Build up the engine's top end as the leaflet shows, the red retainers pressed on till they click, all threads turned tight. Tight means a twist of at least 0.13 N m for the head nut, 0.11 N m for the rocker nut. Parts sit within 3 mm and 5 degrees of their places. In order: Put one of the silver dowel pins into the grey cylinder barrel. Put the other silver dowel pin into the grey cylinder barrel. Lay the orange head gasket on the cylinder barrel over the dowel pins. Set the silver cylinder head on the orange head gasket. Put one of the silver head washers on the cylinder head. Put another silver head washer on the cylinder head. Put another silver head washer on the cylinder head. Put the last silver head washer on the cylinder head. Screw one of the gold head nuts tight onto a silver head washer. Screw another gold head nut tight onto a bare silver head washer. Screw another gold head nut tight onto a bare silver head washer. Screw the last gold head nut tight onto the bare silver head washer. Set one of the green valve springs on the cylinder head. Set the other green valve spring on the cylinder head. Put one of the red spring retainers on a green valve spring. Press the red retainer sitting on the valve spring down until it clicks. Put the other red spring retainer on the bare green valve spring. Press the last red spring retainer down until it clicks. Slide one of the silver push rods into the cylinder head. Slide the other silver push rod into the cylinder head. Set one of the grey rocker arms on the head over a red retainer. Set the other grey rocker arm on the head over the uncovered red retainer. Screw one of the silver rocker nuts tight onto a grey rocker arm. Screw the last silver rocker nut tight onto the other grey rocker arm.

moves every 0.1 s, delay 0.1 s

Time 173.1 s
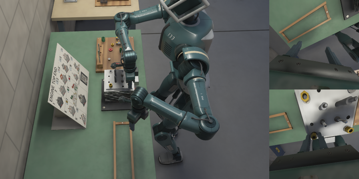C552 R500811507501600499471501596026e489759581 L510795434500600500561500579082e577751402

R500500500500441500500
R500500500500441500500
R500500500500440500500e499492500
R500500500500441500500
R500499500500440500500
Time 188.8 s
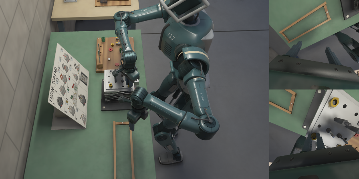C552 R500811507501600499448501586016e489759581 L509795434500600500561500579082e577750402

R501500501500555499500
R501500500500554500500
R501500500500553500500
R501500500500553499500
R501500500500551499500e501505500
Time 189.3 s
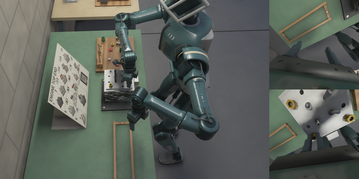C552 R500812507501600499544500590016e490762581 L510795434500600500561500579082e577751402

R501500500500533500500
hold
hold
hold
R501500500500501500510
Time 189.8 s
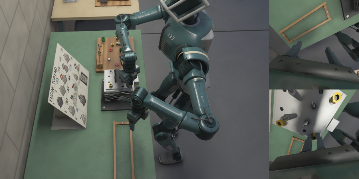C552 R500812507501600499575500567016e490763581 L509795434500600500561500579082e577751402

hold
hold
hold
R500495500
R500485500
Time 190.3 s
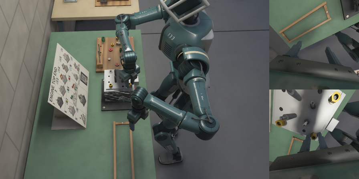C552 R500811507501600499575500566026e490762581 L510795434500600500561500579082e577751402

R498474505500498500500
R496466515500495500500
R492468530500491500500e494481528
R487479547500487500500e494476548
R484492557500485500500e498483560
